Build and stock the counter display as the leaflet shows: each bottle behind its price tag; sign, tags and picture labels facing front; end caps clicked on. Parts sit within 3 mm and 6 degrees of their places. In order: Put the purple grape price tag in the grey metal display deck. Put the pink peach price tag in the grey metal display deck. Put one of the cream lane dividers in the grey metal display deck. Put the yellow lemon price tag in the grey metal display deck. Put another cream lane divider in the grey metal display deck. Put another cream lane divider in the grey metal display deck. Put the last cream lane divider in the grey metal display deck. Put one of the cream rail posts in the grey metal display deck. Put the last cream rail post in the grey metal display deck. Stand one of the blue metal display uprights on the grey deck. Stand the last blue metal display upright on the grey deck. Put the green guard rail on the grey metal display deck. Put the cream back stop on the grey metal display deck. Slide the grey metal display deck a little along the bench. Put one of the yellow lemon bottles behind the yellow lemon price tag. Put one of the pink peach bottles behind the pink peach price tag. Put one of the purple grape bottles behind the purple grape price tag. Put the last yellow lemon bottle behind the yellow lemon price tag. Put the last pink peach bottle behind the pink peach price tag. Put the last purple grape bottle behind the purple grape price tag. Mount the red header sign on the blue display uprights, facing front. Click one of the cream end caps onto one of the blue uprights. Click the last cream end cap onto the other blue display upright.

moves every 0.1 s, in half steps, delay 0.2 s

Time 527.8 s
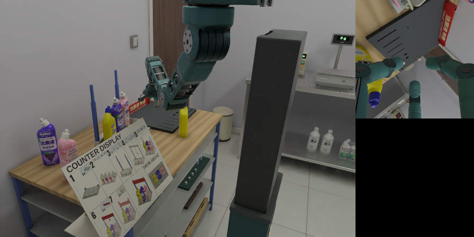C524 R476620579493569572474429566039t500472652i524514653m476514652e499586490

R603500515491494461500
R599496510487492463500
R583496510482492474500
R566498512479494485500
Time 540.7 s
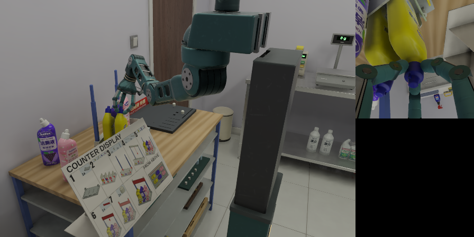C524 R436623543480583449537458417022t500481651i516509652m482510652e485587502

Rt500512494i484492491m517490491
Rt500499500i500500501m501500500
Rt500499500i501500500m499500500
Rt500499500i501501500m499501500
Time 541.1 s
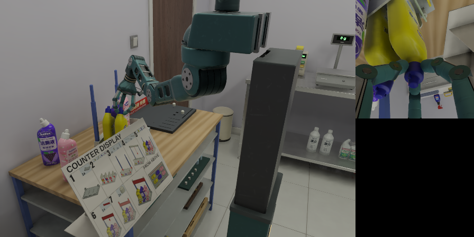C524 R436624543479583449537458417022t500481651i516509652m482510652e485587502

Rt500499499i501501499m499501499
Rt500497499i503502499m498501499
Rt500493500i507504500m495503500
Rt500494501i506503500
Rt500497501m497502500
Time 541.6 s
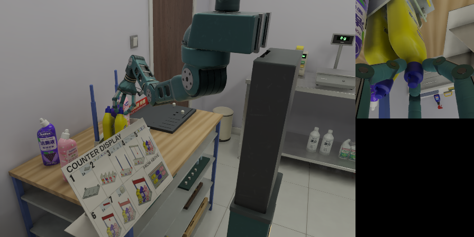C524 R436624543479583449537458417030t500477651i519511652m479512652e485587502

Rt500499501m499500500
hold
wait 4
R504482511
R509464523t500499500i501501500m499501500
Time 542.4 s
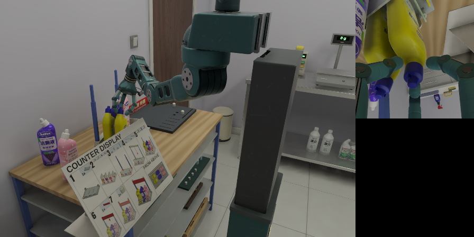C524 R436624543479583449537458417040t500472653i524514652m475514652e485587502

R511448531
R511440526498498501500
R500432507494492506500t500499500
R487428482491486512500
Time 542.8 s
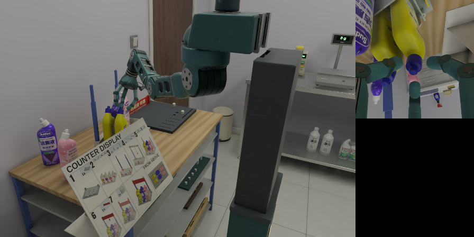C524 R438616548479583449537458417042t500471653i525515652m474515652e485581505

R474424457487478517500
R468418442484474519500
R462416437484474519500
R460422433485474518500
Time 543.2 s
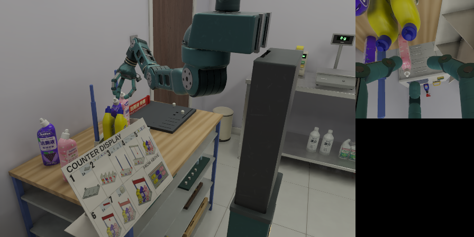C524 R434601543479577440550456425043t500470653i526515652m474515652e485572508

R453428433487474517500
R444436434488476514500
R428452438491476512500
R417472443496476509500
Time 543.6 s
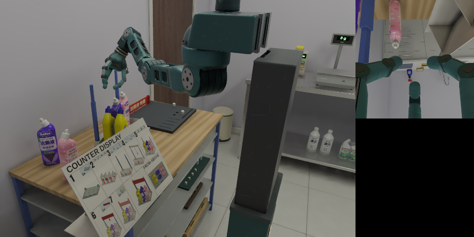C524 R425585529481569430568457441043t500470653i526515652m474515652e480566507

R409494445504482507500
R405512447514488508500
R409532445521492508500
R415544444523492507500
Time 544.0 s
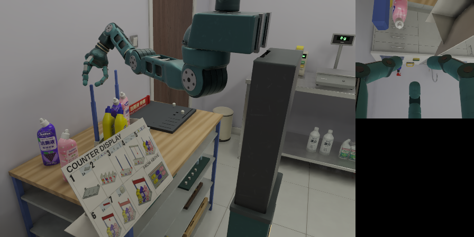C524 R408580517488567427579461452043t500470653i526515652m474515652e470555503

R426558444519494500500
R439570446515496493500
R463586450507498489500
R484596454499498487500
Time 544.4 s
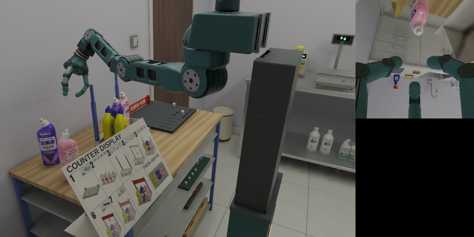C524 R392591506491577437582470452043t500470653i526515652m474515652e460559493

R505596462493500488500
R515586467490502492500
R521568476492504495500
R516546481495504499500
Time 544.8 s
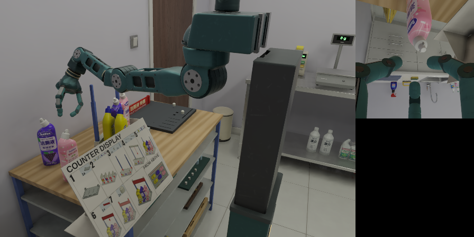C524 R389610497498577436580462453043t500470653i526515652m474515652e456567486

R510522489
R504508495
hold
hold
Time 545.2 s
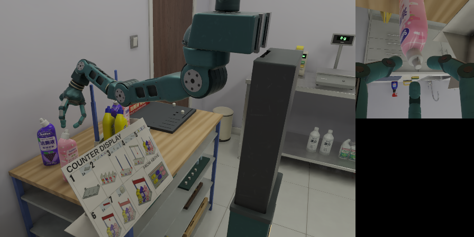C524 R392618493498574433578460452043t500470653i526515652m474515652e459580484

hold
hold
hold
R499498503
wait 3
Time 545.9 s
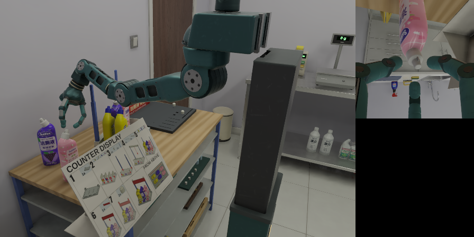C524 R392618493498574433578460453043t500470653i526515652m474515652e459580484

R500520484500502500500
R499536468500504500500
R500544461
R498534466
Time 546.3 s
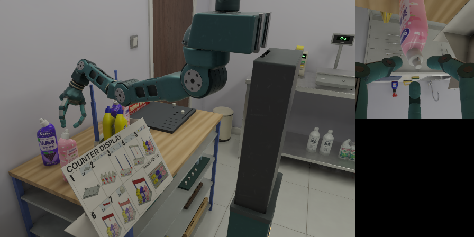C524 R392619493497575433578460452043t500470653i526515652m474515652e459581483

R500522481
hold
hold
Rt500503500i498499500m502499500
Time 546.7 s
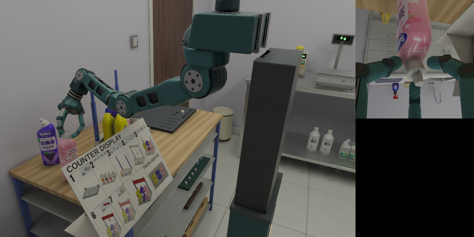C524 R392626486497574433577460451043t500470653i526515652m474515652e460590479

Rt500505500i496498500m504498500
Rt500505500
Rt500505500i496498500m504498500
Rt500505500i496498500m504498500
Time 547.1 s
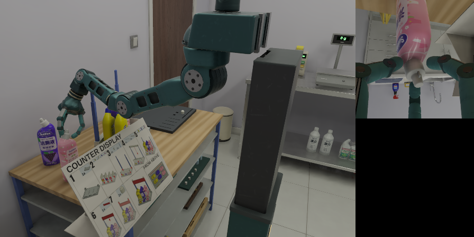C524 R392626487496574433577460451039t500473653i524514652m475514652e460590479

Rt500505500i496498500
Rt500503500i496498500m504498500
Rt500500499i496498500m499500500
Rt500512494i486492493m514492493
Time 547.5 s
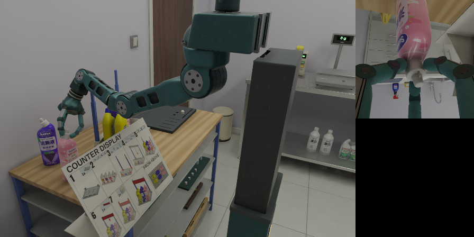C524 R392626487496574433577460451029t500478653i520511652m479512652e460590479

R499500498t500524487i473485482m528484482
Rt500526486i471483479m530483480
Rt500522489i474485483m526485484
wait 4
R500496500
R500486500
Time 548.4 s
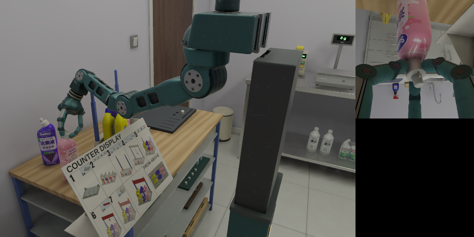C524 R392626486496574433577460451025t500480652i517510652m481511652e460590479

R500474500
R500462500t500525487i471483479m529483480
R502460499t500527485i468482476m532481477
R503468501t500530482i465480472m535479473
hold
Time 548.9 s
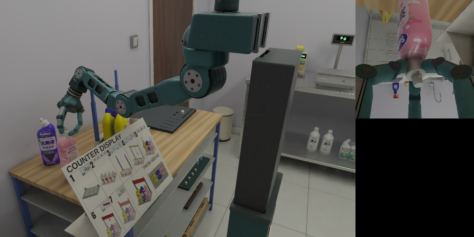C524 R391623486497574433577460451024t500480652i517510652m481511652e460588479

hold
hold
hold
hold
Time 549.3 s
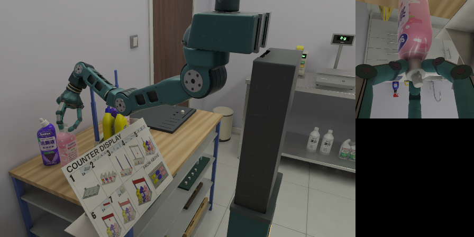C524 R392619487497575433577460451024t500480652i517510652m482511651e459587479

hold
hold
hold
hold
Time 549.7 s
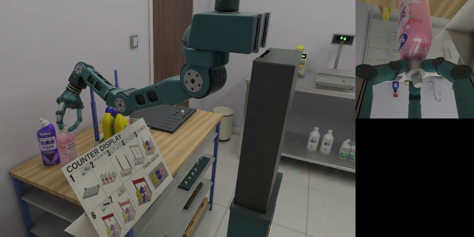C524 R391619487497574433577460451024t500480652i517510652m482511651e459587479

R505478501499508498500
R512456504501516497500
R519434508502524499500
R525420511502530499500
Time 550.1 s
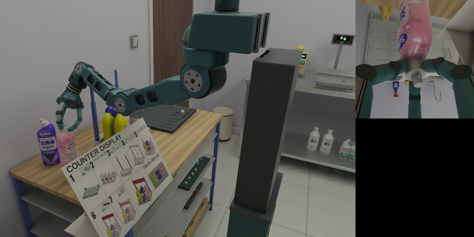C524 R392618487496574433576459450024t500480652i517510652m482511651e459587479

R531412521503534501500
R536408532502536503500
R538414554500530507500
R537422573499520510500
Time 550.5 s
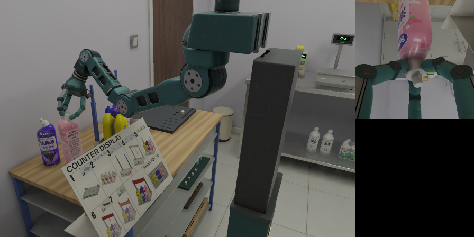C524 R395604489482576437564460434024t500480652i517510652m482510651e461589481

R540430586495510508500
R541432587493506504500
R544434588491504501500
R547434586489502497500
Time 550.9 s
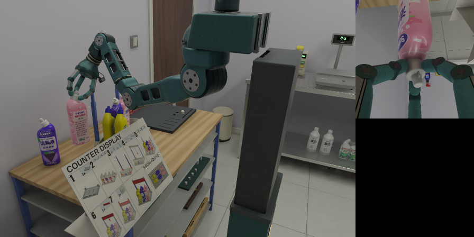C524 R403588503468574440555463425024t500480652i517510652m482510651e466584490

R552434583490506495500
R557434580490510492500
R560436576493518492500
R560436576497524495500
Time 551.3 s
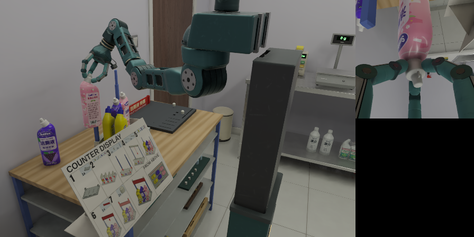C524 R412575520467570436552457426024t500480652i517510652m482510651e472567502

R555442572501532497500
R547450567506536499500
R541462560509538499500
R536470555509538499500
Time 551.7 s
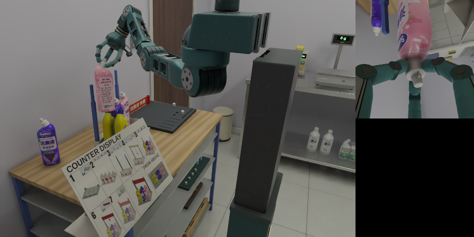C524 R423563536460569440538453420024t500480652i517510652m482511651e480552509

R534480552508538498500
R533488550507538496500t500529483m534479474
R531494547509538495500
R530498545509538495500
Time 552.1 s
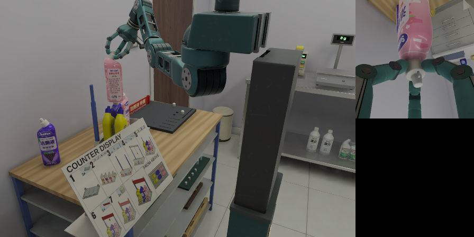C524 R431557549446573457514458411024t500480652i517510652m482510651e486551512

R525502541509538495500
R523508538507538496500i465479471m534479474
R519512535507538496500i465479471m534479474
R518516534507538496500i465479471m534479474
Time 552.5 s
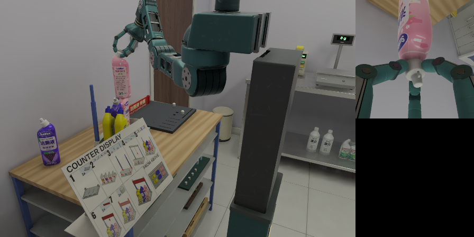C524 R436558559440577477487463408024t500480652i517510652m482510651e488553513

R515520528507538496500i466479471m534479474
R514522527506540499500i466479471m534479474
R512526523506540499500i466479471m534479474
R512526521506538499500i466479472m534479474
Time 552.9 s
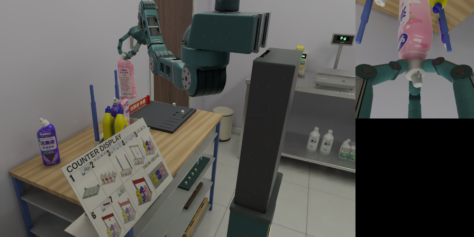C524 R440562568439579498462468413024t500480652i517510652m482510651e487559512

R511528519505538497500i466479472m534479474
R511530519503540498500i466479472m534479474
R509532518503540498500i466479472m534479474
R509532515504538500500i466479472m534479474
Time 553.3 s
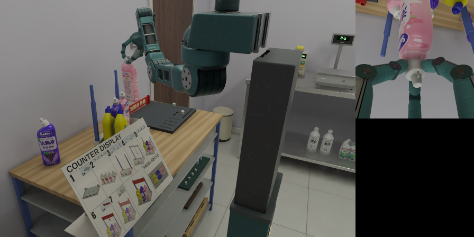C524 R442568573442579518439471426024t500480652i517510651m482510651e485566510

R508532514504538500500i466479472m534479474
R508534514503540501500i466479472m534479474
R507536515502540499500i466479472m533479474
R507538515503538501500i466479472m534479474
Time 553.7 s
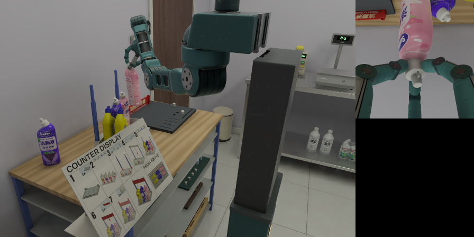C524 R444576578449579535420473446024t500480652i517510651m482510651e482573507

R507538515503538501500i466479472m533479474
R506538513502540503500i466479472m533479474
R503540512502540503500i466479472m533479474
R503540510500540504500i466479472m533479474
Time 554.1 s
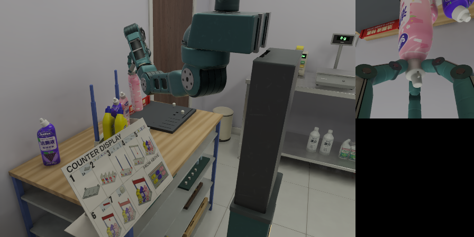C524 R445585582461578549409473469024t500480652i517510651m482511651e479576504

R503538510501538506500i466479472m533479474
R502536508500538507500i466479472m533479474
R502534508501536509500i466479472m533479474
R503528505501534509500i466479472m533479474
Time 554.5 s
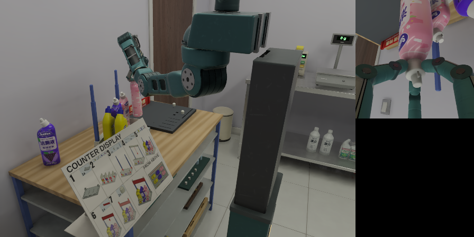C524 R446594585474576559405470496024t500480652i517510651m482511651e477577502

R501524502500526507500i466479472m533478474
R500514500500518507500i466479472m533478474
R501504497500510504500i466479472m533478474
Ri466479472m533478474
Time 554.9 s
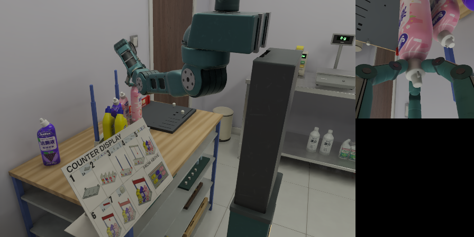C524 R447601587484575564408465518024t500480652i517510651m482511651e475575502

Ri466479472m533478474
Ri466479472m533478474
Ri466479472m533478474
Ri466479472m533478474
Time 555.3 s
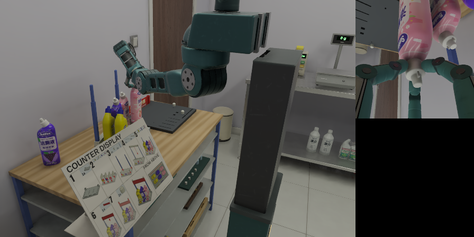C524 R447602587486575564410464522024t500480652i517510651m482511651e475574502

R501494497i466478472m533478474
R501492497i466478472m533478474
Ri466478471m533478473
Ri466478471m533478473
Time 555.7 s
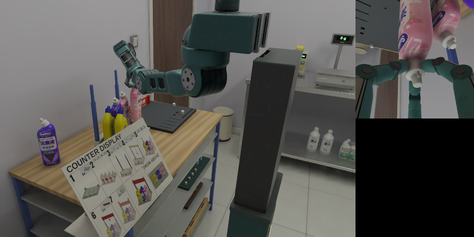C524 R447602587486575564409464522024t500480652i517510651m482511651e475574502

Ri466478471m533478473
Ri466478472m533478474
Ri466478472m533478474
R496496498500502500500i466478471m533478473
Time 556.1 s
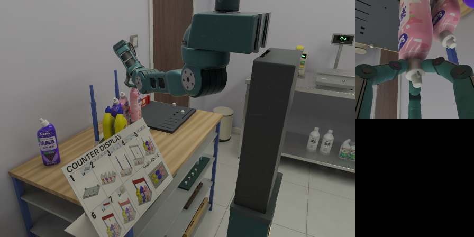C524 R447602587486575564409464522024t500480652i517510651m482511651e475574502

R491496501499504498500i466478471m533478473
R484506500498504497500i466478471m533478473
R481524500i466478471m533478473
R486546499i466478471m533478474
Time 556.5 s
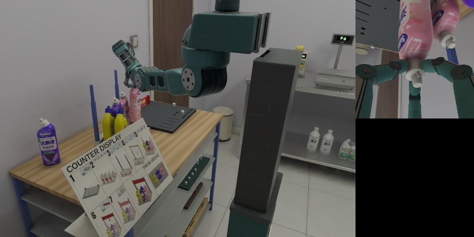C524 R446602587487576564410465524024t500480652i517510651m482511651e474572502

R493558500i466478471m533478474
R499558498i466478471m533478473
R501546497i466478471m533478474
R501526497i466478471m533478474
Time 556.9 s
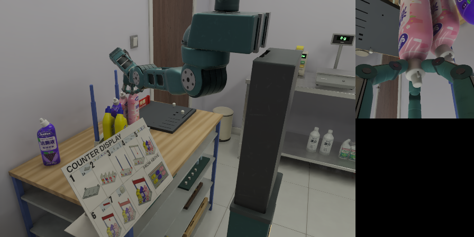C524 R443613587488576564409466525024t500480652i517510651m482510651e473569502

R501510497i466478471m533478474
R501498497i466478471m533478474
Ri466478471m533478473
Ri466478471m533478474
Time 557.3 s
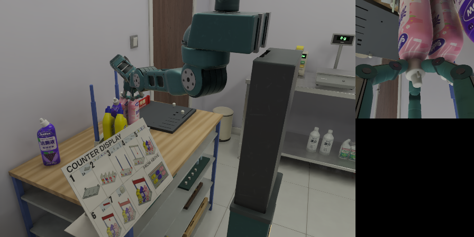C524 R443619587488576564409466524024t500480652i517510651m482511651e473571501

Ri466478471m533478474
Ri466478471m533478473
Ri466478471m533478474
Ri466478471m533478474
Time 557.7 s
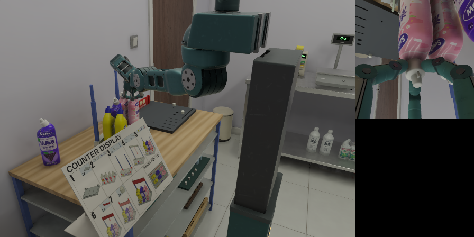C524 R443619587488576564409466524024t500480652i517510651m482510651e473571502

Ri466478471m533477474
Ri466478471m533477474
R502494499i466478471m533477474
R503496501i466478471m533477473
